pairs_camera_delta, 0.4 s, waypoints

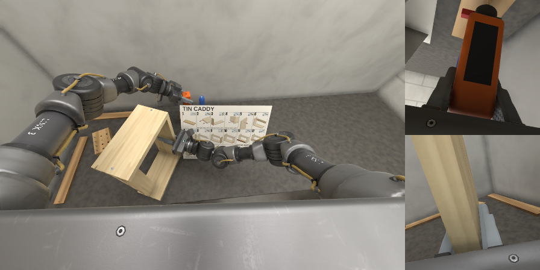R -185 7 683, -95 -30 11, 31 -80 51, 18. L -72 -197 800, 74 17 65, -25 -82 51, 42. Base. Camera 767, 0 -53 -85

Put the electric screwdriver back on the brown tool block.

R: position x=+0 y=+0 z=+1 rotation rx=-1.7 ry=-0.4 rz=+0.2 grip=-18 | L: position x=+0 y=+0 z=+1 rotation rx=-0.5 ry=+0.0 rz=+0.0 grip=+26 | base forward=+0 left=+0 turn_left=+0.0
